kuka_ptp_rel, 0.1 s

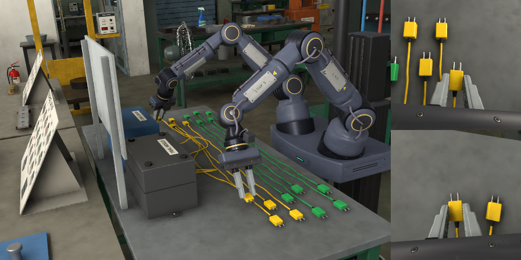R joints 6 40 -10 76 -50 54 86, 577 -452 891, 13 -48 -86, -96 -28 1, 21. L joints -18 45 -30 80 -35 58 100, 561 349 893, 3 50 -87, 100 -7 0, 21. Torso joints 452. Camera 1033 1238 1456, -33 -88 -35, -93 37 -6

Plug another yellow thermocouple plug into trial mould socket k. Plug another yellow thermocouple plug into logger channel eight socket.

R: PTP_REL {A1 -0.79, A2 -1.37, A3 0.81, A4 1.54, A5 -0.28, A6 -0.68, A7 -2.01}
R: GRIP(0.0)
L: PTP_REL {A1 -1.73, A2 -1.03, A3 0.72, A4 1.15, A5 -1.01, A6 -0.55, A7 -1.64}
L: GRIP(0.0)
